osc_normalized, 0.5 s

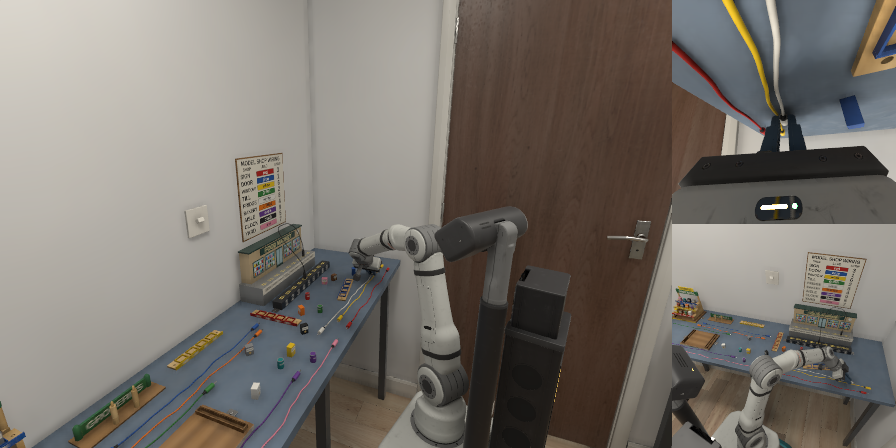R 509 -338 17, 15 -69 -71, 98 21 1, 10. Base. Camera -205 836 622, 59 -76 -27, -79 -61 -1

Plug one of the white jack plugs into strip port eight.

[-0.001, 0.011, 0.205, 0.070, -0.069, -0.054, 1.00, 0.000, 0.000, 0.000]
